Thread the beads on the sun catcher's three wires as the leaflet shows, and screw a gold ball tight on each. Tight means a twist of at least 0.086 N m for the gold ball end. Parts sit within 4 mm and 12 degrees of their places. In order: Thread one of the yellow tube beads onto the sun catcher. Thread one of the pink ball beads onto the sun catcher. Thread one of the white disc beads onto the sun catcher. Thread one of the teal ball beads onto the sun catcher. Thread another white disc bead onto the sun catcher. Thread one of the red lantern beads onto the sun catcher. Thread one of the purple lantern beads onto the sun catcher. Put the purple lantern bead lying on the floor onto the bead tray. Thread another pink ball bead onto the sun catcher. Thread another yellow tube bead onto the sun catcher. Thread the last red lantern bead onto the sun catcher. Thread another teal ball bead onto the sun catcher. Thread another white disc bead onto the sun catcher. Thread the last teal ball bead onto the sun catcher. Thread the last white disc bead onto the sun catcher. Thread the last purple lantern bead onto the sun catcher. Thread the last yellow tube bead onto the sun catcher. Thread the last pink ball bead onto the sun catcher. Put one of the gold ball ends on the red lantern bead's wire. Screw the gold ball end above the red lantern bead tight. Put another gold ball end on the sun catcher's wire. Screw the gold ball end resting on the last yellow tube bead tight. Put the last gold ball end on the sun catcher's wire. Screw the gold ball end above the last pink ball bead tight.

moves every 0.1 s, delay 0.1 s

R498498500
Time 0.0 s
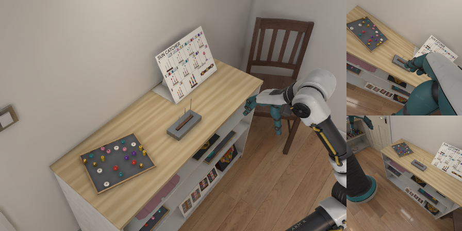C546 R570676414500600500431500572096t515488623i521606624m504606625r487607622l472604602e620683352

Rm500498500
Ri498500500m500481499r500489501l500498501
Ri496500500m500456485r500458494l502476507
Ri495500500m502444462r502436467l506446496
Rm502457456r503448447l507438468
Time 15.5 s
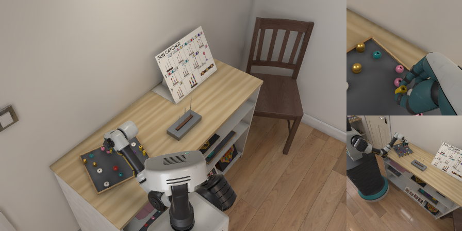C546 R428801485490599490430500572002t515534624i516559625m507544567r490540560l479540554e491789415

R548477528t502509498m500500497r500501498l500501498
R547478527
R547478528
R547479528m500501498r500501499l500501499
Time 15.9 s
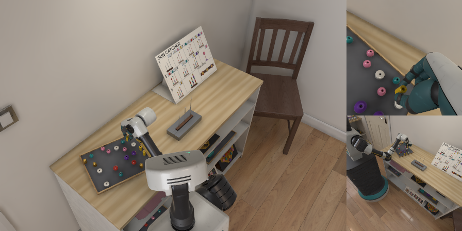C546 R450791498490599490430500572002t515534625i516559625m507544564r490541557l478541551e506789430

R548479528
R549479528500501500500
R548479528r499501499
R548479528
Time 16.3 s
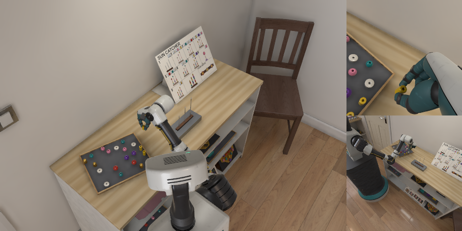C546 R469784509490599491431500572003t515534625i516559625m507545562r490542556l478542551e525785443

R548479528
R548480528
R547480528
R548480529
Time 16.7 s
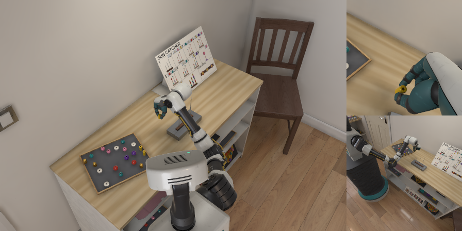C546 R489776521490599490431500572003t515534625i516559625m507545562r490542556l478542551e545774452

R548479528
R548479528
R548480528
R544482526
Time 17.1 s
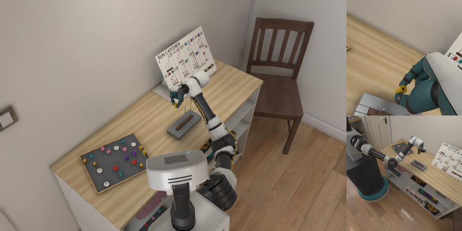C546 R508769532490599490431500572003t515534625i516559625m507545562r490542556l478542551e557762456

R540484523
R533487518
R525490513
R515493507
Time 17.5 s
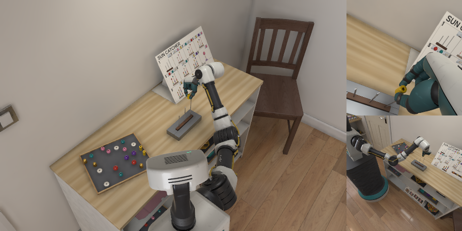C546 R524764542489599490431500572003t515534625i516559625m507545562r490542556l478542551e558753460

R507496502
R502498499
hold
hold
hold
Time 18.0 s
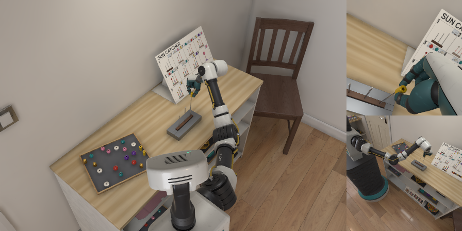C546 R527763543490599490431500572003t515534625i516559625m507545562r490542556l478542551e557751461

R499499499
R498501500
R498502500
R499503500
R499503499
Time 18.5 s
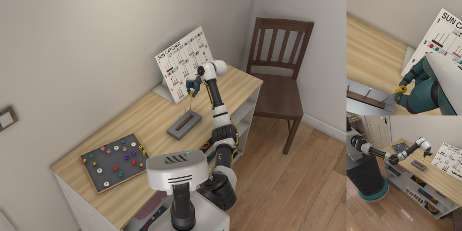C546 R526764544490599490431500572003t515534625i516559625m507545562r490542556l478542551e556751461

R500504498
R500503497
R500502498
R500500498
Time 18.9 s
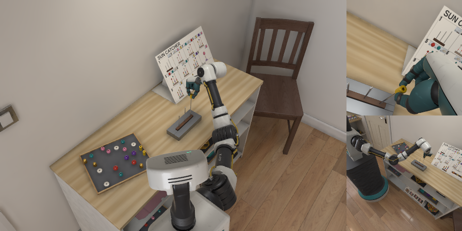C546 R526766544490599490431500572003t515534625i516559625m507545562r490542556l478542551e557752460

hold
hold
hold
R500507498
R500517498
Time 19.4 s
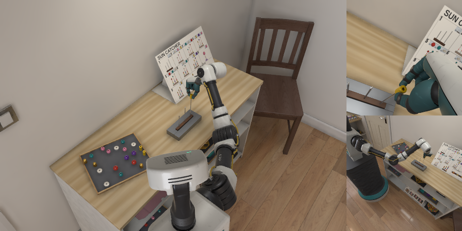C546 R526766544490599490431500572003t515534625i516559625m507545562r490542556l478542551e557752460

R500526497
R501530498
R501532498
R501531498
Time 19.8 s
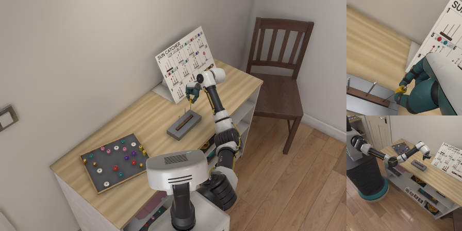C546 R526776544490599490431500572003t515534625i516559625m507545562r490542556l478542551e560756458

R500525498
R500519498t502507498i501494499
R500511498t500502499i500498499
Rt500499500i500501500
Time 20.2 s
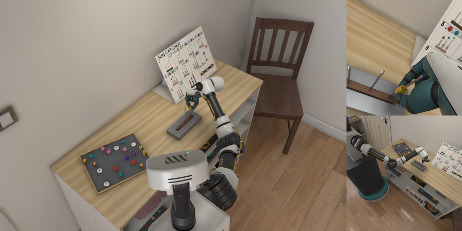C546 R526788544490599490431500572003t515534625i516559625m507545562r490542556l478542551e562760456

R500500498t500496500i500503499
Rt500495500i500504500
Rt500496500
Rm500500502r500498502l500499501
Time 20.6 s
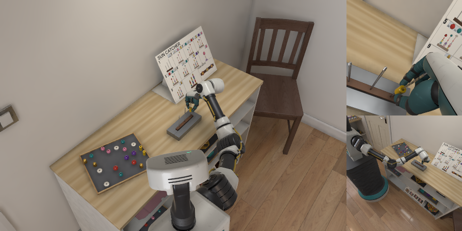C546 R526789544490599490431500572008t516531625i516562625m507545562r490542556l478542551e563761456

Rm500499507r500498506l501498505
R500491498m500499505r500500505l500498504
R500480498m499499508r500500504l501498504
R500466498r500500502l501499505
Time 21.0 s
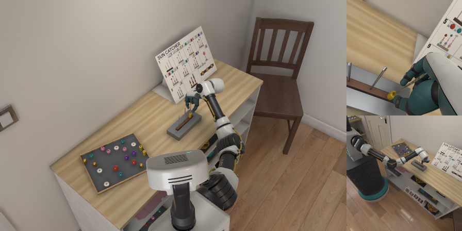C546 R526789544490599490431500572010t515529625i516564625m507544566r490540559l478540553e563760456

R500454497m499500505r500500502
R493453493t500496500i500504500r500500502
R480466485i499504500m500500502r500500502
R466483477r500500502
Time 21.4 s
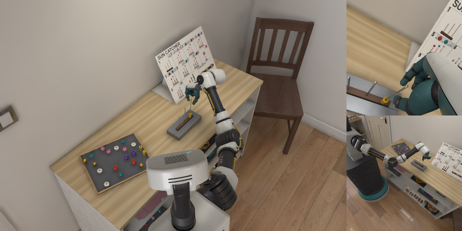C546 R525773543490599491431500572011t515528625i516565625m506543573r490541563l479539559e561755458

R456497471r500500502
R452506468i500501500
R450511467r500499501
R450511468
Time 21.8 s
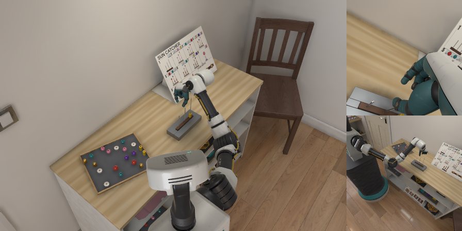C546 R509771534490599491431500572016t515525625i515568625m506543574r490541565l479539559e558761456

R451511468
R451511468
R451512468
R451513468
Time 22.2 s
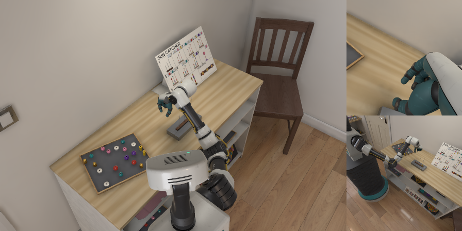C546 R489776522490599491431500573016t515525625i515568625m506543574r490540566l479539559e547773453

R451513469
R451514468
R452515469
R452518469
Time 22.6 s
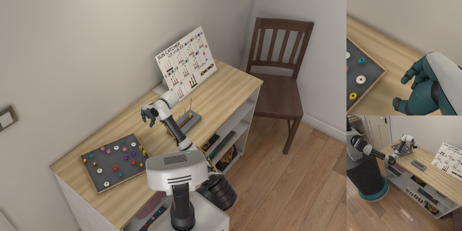C546 R472782511490599490431500572016t515525625i515568625m506543574r490540566l479539559e527783445

R454521470
R458523472
R464526476
R473526482
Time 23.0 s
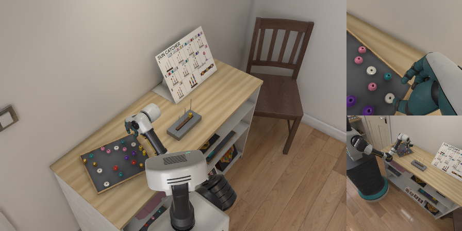C546 R450791499490599490431500572016t515525625i515568625m506543574r490540566l479539559e508789432

R483526487500499500500
R491518493
R497508497
hold
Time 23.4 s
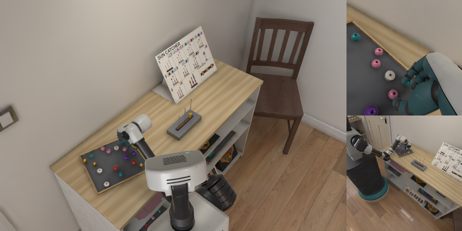C546 R442801494490599490430500572016t515525625i515568625m506543574r490540566l479539559e503792424

hold
hold
R501505499
R501511499
R501516498
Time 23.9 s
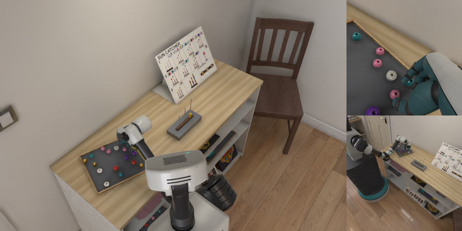C546 R442803494490599490430500572016t515525625i515568625m506543574r490540566l479539559e503792424

R500515499t500506500i500495500
R500511498
R500504499i500495500
Rt500505500i500495500
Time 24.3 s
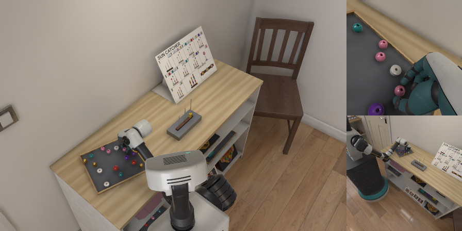C546 R442809494490599490430500572011t515529625i515565625m506543574r490540566l479539559e505794422

Rt499505500i500495500
Rt500502499i500498499
Rt500505498i501494498m500500498r500500499l500500499
Rt501508497i501491497m500500497r500500497l500500497
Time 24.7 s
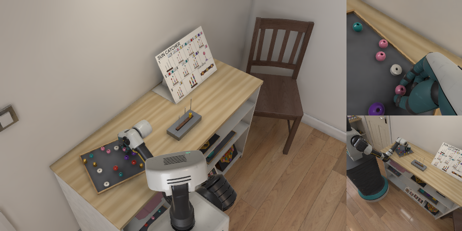C546 R442809494490599490430500572007t515531625i515563626m506543574r490540566l479539559e505794422

R502495500i501492498l501500497
R507488502500499500500t501509498i501492498m500500497r500500497
R516481508500496500500m500500497r500500497l501501497
R526476514501494500500m500500497
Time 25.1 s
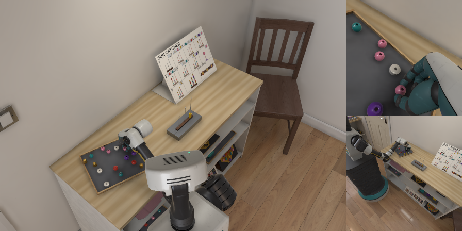C546 R443808494490599490430500572006t515531624i515562625m506543571r490540563l479539557e506794423

R536474519501492500500m500500497r500500497
R541474522500490500500m500500497r500501497l500500498
R545474525500489500500
R546475525500489500500m500500497r500501497l500501498
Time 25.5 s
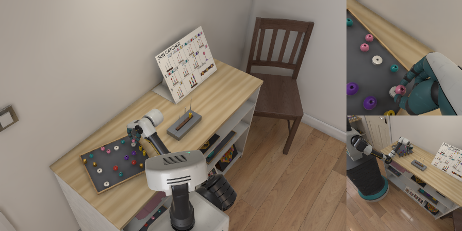C546 R456799501491599490423499564006t515532624i515562625m506544568r490540560l479540554e518791434

R546476524500490500500
R546476524499490500500
R547476525500489500500m500501498r500501499l500501499
R546477525500489500500
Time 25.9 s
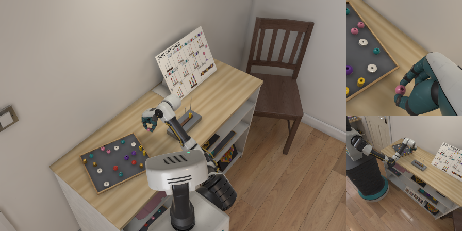C546 R475790511493599489414500552006t515532624i515562625m506544565r490541557l479541552e538781447

R546478525500489500500
R546477525500490500500m500501499r499501499
R546478525500490500500
R546478525500490500500
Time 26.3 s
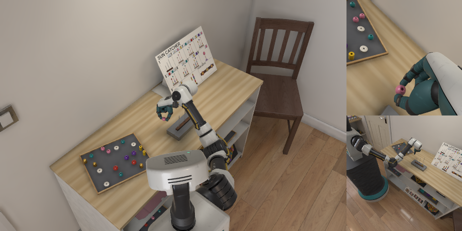C546 R494782521495599487408500538007t515532624i515562625m506545563r490542556l478542551e550768455

R542480522500490500500
R537482519500491500500
R530486515501493500500
R524490511501494499500
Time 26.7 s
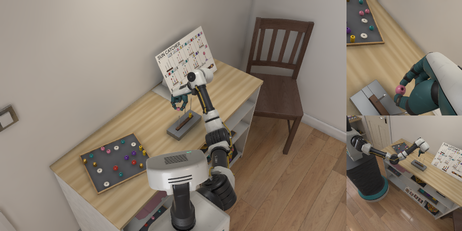C546 R511774531496599487403500525007t515532624i515562625m506545563r490542556l478542551e550755461

R516493506500496499500
hold
hold
hold
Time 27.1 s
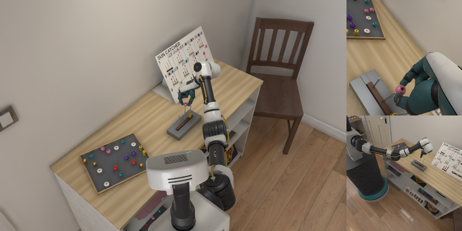C546 R518772535497599486402500519007t515532624i515562625m506545563r490542556l478542551e546747464

hold
hold
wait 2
R500499496
R500501496
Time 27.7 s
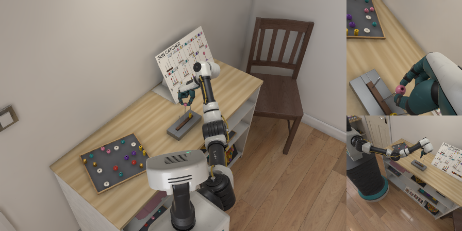C546 R518772535497599486402500520007t515532624i515562625m506545563r490542556l478542551e546747464

R500503497
R500504497
R500503497
R500503497
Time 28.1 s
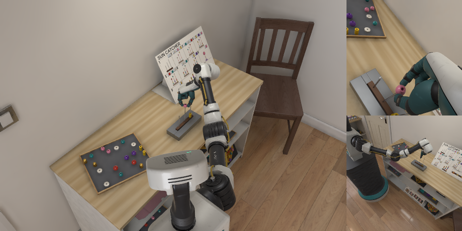C546 R518774534497599486402500520007t515532624i515562625m506545563r490542556l478542551e546748463

hold
hold
R500498498
hold
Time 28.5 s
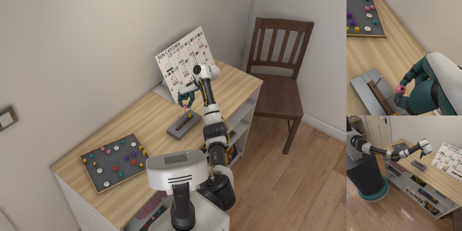C546 R518775534497599486402500520007t515532624i515562625m506545563r490542556l478542551e547749463

hold
R500506497
R501515497
R502523498
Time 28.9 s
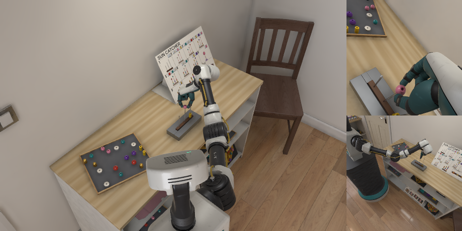C546 R518777534497599486402500520007t515532624i515562625m506545563r490542556l478542551e547749463

R502525498
R500523498
R500519497t500506498i501493498r500501500
R500510498t500502499i500498499r500501500
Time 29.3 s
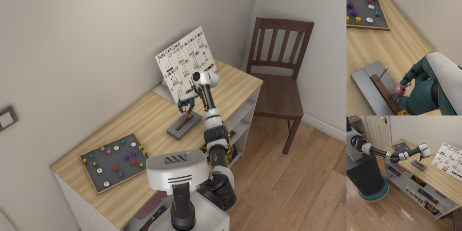C546 R518787535497599486402500520007t515532624i515562625m506545563r490542556l478542551e548753461

R501504497t500499500i500501500r500499500
R500499498t500497500i500503500r500499500
Rt500495500i500505500
hold
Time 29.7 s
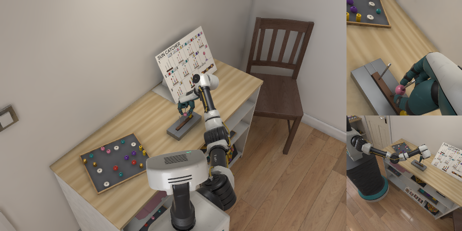C546 R519789535497599486402500520011t515530624i515565625m506545563r490542556l478542551e548755461

Rm500500502r500499502l500499501
Rm500499506r500498503l501497503
R500492497r500499506l501498505
R500483497
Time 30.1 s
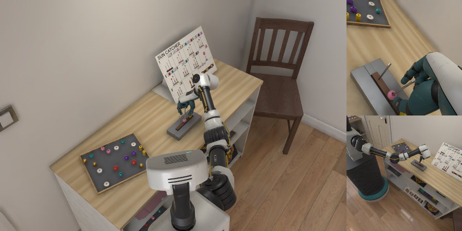C546 R518789535497599486402500520015t515526624i515568625m506545566r490540558l478540553e548755461

R499471496t500497500i500502500m500498505r500500503l500500502
R496462495r500500502l500500502
R485468490m500500505r500500502
R469484481m500500502r500500502
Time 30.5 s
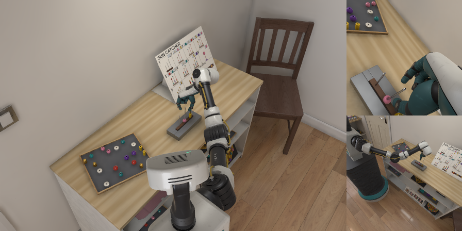C546 R518780534497599487402500520017t515524624i515570625m506543571r490540562l478539556e548752462

R456502474m500501502r500500502l500500502
R452509472r500500502
R452510473
R453511473l501500501
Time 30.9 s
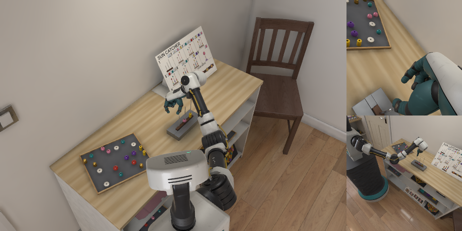C546 R500779525498599487402500520019t515523624i515571625m507543574r490540565l478539559e546760459

R452512473
R453512474
R453513474
R454514474
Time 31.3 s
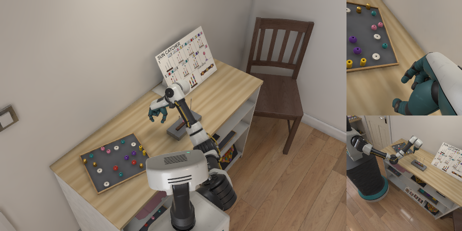C546 R481784516497599486402500520019t515523624i515571625m507543574r490540566l479539560e538769455

R455516474
R455518475
R459520478
R465522480
